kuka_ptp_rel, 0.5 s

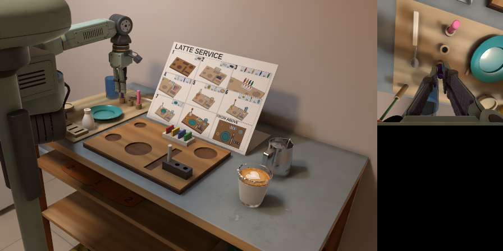R joints -66 100 84 76 81 98 64, 755 275 72, 0 0 -100, -97 -26 0, 10. Torso joints 576. Base. Camera -167 -689 546, 74 51 -43, 59 -81 6

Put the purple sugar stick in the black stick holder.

PTP_REL {A1 0.21, A2 0.84, A3 -0.56, A4 -0.67, A5 -0.61, A6 0.82, A7 0.25}
GRIP(7.7)
